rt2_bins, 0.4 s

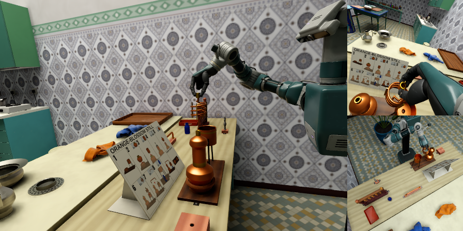R 528 -56 394, 9 33 -94, 98 -18 3, 11, tips 16 32 124, 24 58 125, 6 57 125, -10 43 56, -22 42 51. Base. Camera 297 806 502, 37 -90 -22, -93 -37 -7

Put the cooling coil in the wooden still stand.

0 115 81 116 127 127 124 255 128 128 128 128 128 128 128 128 128 128 128 128 128 128 128 128 128 128
